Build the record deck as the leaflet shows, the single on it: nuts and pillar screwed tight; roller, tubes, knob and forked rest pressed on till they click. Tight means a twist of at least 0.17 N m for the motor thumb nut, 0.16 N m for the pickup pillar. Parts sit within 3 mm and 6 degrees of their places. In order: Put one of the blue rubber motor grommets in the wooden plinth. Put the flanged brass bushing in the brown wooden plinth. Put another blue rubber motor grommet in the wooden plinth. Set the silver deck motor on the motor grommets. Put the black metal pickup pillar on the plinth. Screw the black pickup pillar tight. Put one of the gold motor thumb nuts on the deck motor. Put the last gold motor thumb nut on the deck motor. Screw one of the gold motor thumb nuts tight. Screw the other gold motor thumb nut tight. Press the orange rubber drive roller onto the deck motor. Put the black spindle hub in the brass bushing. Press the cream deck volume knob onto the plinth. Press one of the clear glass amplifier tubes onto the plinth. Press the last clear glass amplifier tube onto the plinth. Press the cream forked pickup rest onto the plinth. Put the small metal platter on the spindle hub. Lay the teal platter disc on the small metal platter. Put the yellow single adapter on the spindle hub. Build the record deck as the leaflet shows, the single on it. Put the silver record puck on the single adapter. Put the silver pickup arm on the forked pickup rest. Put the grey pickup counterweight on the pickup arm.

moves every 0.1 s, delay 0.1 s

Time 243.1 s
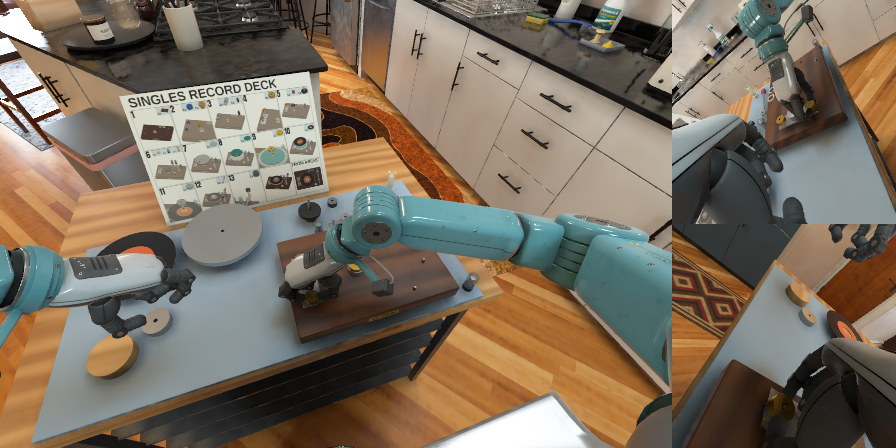C549 R488620314501600500401501513010t518529606i518564608m507544569e582577304 L439592294500600500427500432019t517477606i517430608m506456574e375565228 E482549

R501501499501546500500t500506498i501492497m500500499
R500501500500529501500t500501499i500498499m500500501
R500501500500508501500t500499500i500501500m500500502
R499501500500486500500t500498500i500502500
R499501500500469500500t500497500i500502500
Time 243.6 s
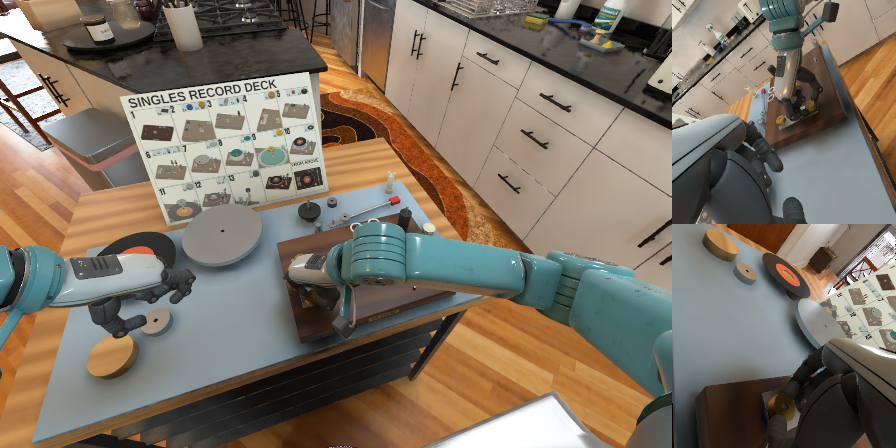C549 R488620314500600500411500546012t517528606i518565608m506544569e581583300 L439592294500600500427500432019t517477606i517430608m506456574e375565228 E482549

R499500500500459500500t500497500i500503500
R499500501500454500500t500497500i500503500
R499499501499452500500i500503500m500500502
R499499500499452500500i499502500m500500503
R499499499499452501500
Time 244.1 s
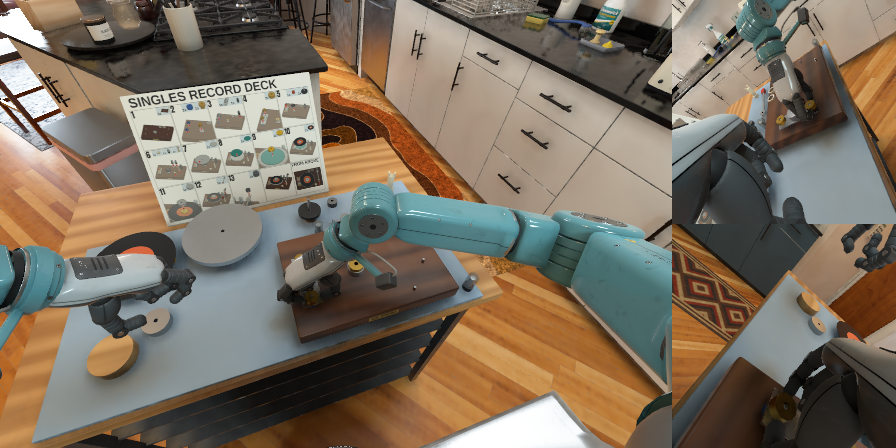C549 R488620314501600500406501465017t517524606i518569608m506544571e578573309 L439592294500600500427500432019t517477606i517430608m506456574e375565228 E482549

R499500499499454501500t500504500i500495500m500500503
R499499500500458500500t500505500
R499499499500466500500i500495500
R499500499500481500500t500503500i500500499
R500500500500500500500t500500499i501497498
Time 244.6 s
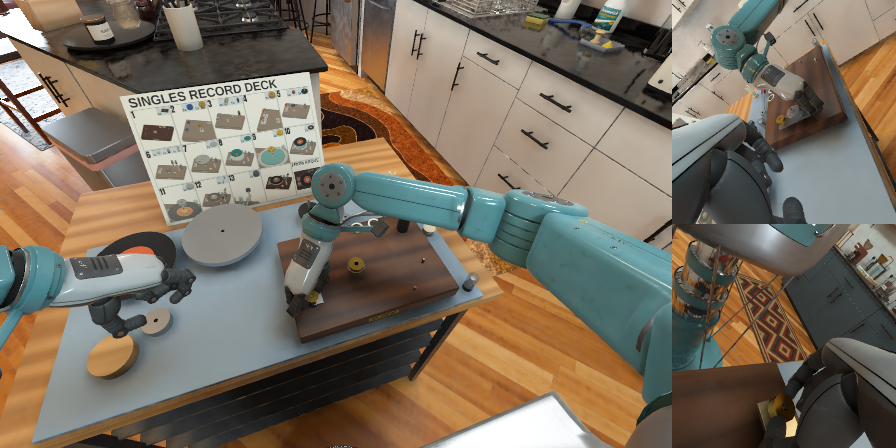C549 R487620314500600500447500415011t518528607i517565608m506544574e564570314 L439592294500600500427500432019t517477606i517430608m506456574e375565228 E482549

R501500501501525499500t500504498i501493497m500500497
R501501501501544499500t501508496i502490496
R501501501500552500500t501509496m500500497
R502501501500554501500t501510496i502489496m500500497
R502501500500554501500m500500497
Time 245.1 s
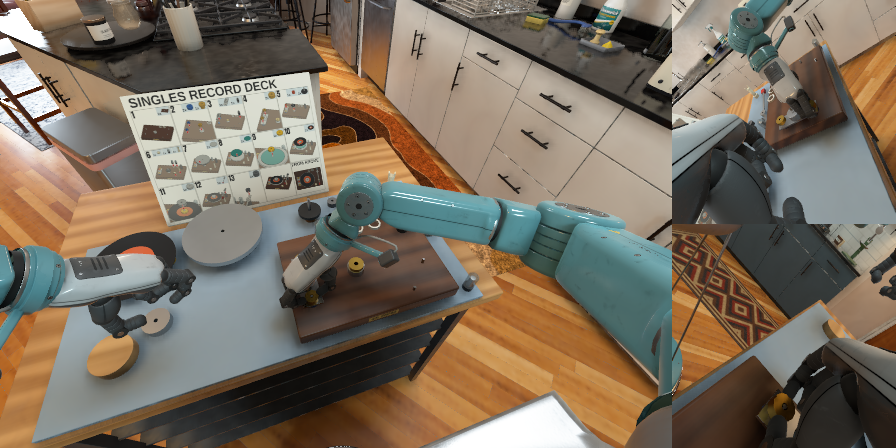C549 R487620314501600500404501472010t518529606i519564607m506544570e579573309 L439592294500600500427500432019t517477606i517430608m506456574e375565228 E482549

R502501499500554500500m500500497
R501501499500553500500m500500497
R501501499500547501500t501507497i501492497
R500501499501530501500t500502499i500498499m500500501
R499501500501510500500t500499500i500501500m500500502
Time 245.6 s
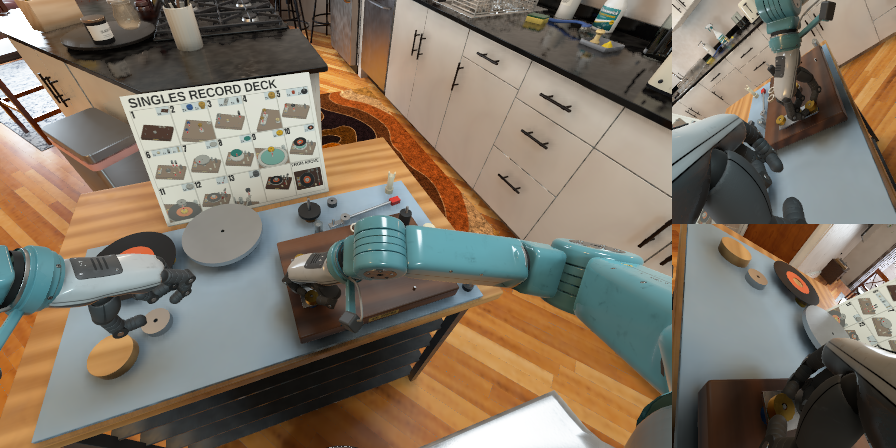C549 R488620314500600500415500552010t517529607i518564608m506544567e581583300 L439592294500600500427500432019t517477606i517430608m506456574e375565228 E482549

R499501500500488500500t500498500
R499501500500471500500t500497500i500502500
R499501500500460500500t500497500i500503500
R499500500499454500500t500497500i500504500
R499499501499452500500i500504500m500500501
